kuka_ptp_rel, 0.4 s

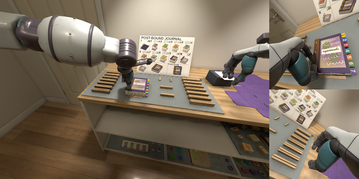R joints 149 70 -100 113 -104 71 -133, 741 -351 173, 0 0 -100, 100 0 0, 40, tips 22 28 153, 30 88 154, 6 88 154. L joints 150 42 -114 116 68 -81 102, 741 148 60, -5 -1 -100, -90 -43 5, 3, tips 24 -41 133, 27 -74 135, 9 -55 81. Torso joints 270. Base. Camera 266 17 412, 78 15 -61, 18 -98 0

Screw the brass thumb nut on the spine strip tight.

R: PTP_REL {A1 -0.11, A2 -0.04, A3 -0.07, A4 0.01, A5 -0.10, A6 -0.08, A7 0.07}
L: PTP_REL {A1 -1.33, A2 7.56, A3 0.79, A4 -0.89, A5 4.54, A6 22.33, A7 -42.89}
L: GRIP(0.3)
L: SET_middle({middle_x 0.0, middle_y -1.0, middle_z -0.3})
SET_torso({t1 1.1})
